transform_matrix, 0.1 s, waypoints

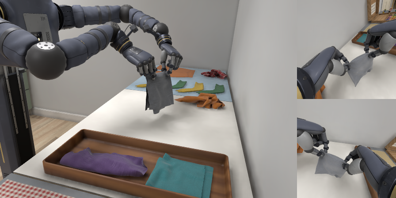R 567 42 191, 26 26 -93, 90 -41 14, 0, tips 17 40 123, 17 56 124, 7 45 62, -10 42 56, -22 42 51. L 611 126 192, -7 -36 -93, -84 53 -14, 0, tips 16 -40 123, 16 -56 124, 7 -45 63, -10 -43 56, -22 -42 51. Base. Camera 780 -745 401, -25 91 -34, 96 28 4
right matrix: 0.341 0.903 0.262 0.567 0.875 -0.407 0.262 0.042 0.343 0.140 -0.929 0.191; gripper: 0.000; thumb: 0.017 0.040 0.123; index: 0.017 0.056 0.124; middle: 0.007 0.045 0.062; ring: -0.010 0.042 0.056; little: -0.022 0.042 0.051
left matrix: -0.542 -0.838 -0.068 0.611 -0.769 0.527 -0.362 0.126 0.340 -0.144 -0.929 0.192; gripper: 0.000; thumb: 0.016 -0.040 0.123; index: 0.016 -0.056 0.124; middle: 0.007 -0.045 0.063; ring: -0.010 -0.043 0.056; little: -0.022 -0.042 0.051
base: 0.000 0.000 0.000

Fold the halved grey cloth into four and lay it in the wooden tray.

right matrix: 0.347 0.902 0.258 0.567 0.873 -0.411 0.262 0.044 0.342 0.134 -0.930 0.190; thumb: 0.017 0.053 0.118; index: 0.019 0.043 0.119; middle: 0.007 0.044 0.063
left matrix: -0.544 -0.836 -0.074 0.612 -0.766 0.531 -0.362 0.127 0.342 -0.140 -0.929 0.191; thumb: 0.017 -0.053 0.118; index: 0.018 -0.043 0.119; ring: -0.010 -0.043 0.055; little: -0.021 -0.041 0.052
base: 0.000 0.000 0.001
